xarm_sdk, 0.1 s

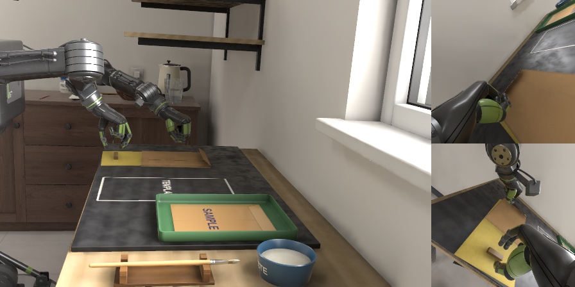R 396 -3 61, 1 0 -100, 100 5 1, 32, tips 15 23 124, 23 70 126, 6 70 125, -10 40 66, -21 39 60. L 623 60 49, 21 -12 -97, -85 47 -24, 0, tips 35 -65 102, 20 -41 63, 5 -40 64, -10 -38 59, -22 -37 55. Base. Camera 476 -1478 413, 17 96 -22, 99 -16 6
right.set_servo_cartesian([396.3, -3.0, 61.4, 179.3, 0.3, 92.8])
right.set_gripper_position(287)
right.move_thumb(14.8, 22.9, 124.4)
right.move_index(23.5, 70.2, 125.6)
right.move_middle(5.9, 70.4, 125.1)
right.move_ring(-10.1, 40.3, 66.2)
right.move_little(-21.0, 38.9, 59.6)
left.set_servo_cartesian([623.2, 60.3, 48.9, -165.9, 0.1, -118.8])
left.set_gripper_position(0)
left.move_thumb(34.6, -65.0, 101.7)
left.move_index(20.2, -41.4, 63.5)
left.move_middle(5.3, -40.0, 63.6)
left.move_ring(-9.8, -37.6, 58.7)
left.move_little(-22.0, -37.4, 54.8)
base.move(0.0, 0.0, 0.0)

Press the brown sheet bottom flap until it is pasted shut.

right.set_servo_cartesian([401.8, -5.6, 58.6, 179.8, 0.0, 92.9])
right.set_gripper_position(288)
right.move_thumb(14.6, 22.9, 124.5)
right.move_index(23.5, 70.4, 125.6)
right.move_middle(5.8, 70.5, 125.2)
right.move_ring(-10.2, 40.3, 66.2)
right.move_little(-21.3, 38.9, 58.9)
left.set_servo_cartesian([628.7, 57.5, 45.0, -166.3, 0.1, -118.8])
left.move_thumb(34.5, -65.9, 101.4)
left.move_index(20.3, -41.4, 63.4)
left.move_middle(5.3, -39.9, 63.6)
left.move_ring(-9.8, -38.0, 58.6)
left.move_little(-21.5, -36.9, 54.9)
base.move(2.2, -1.1, 0.1)
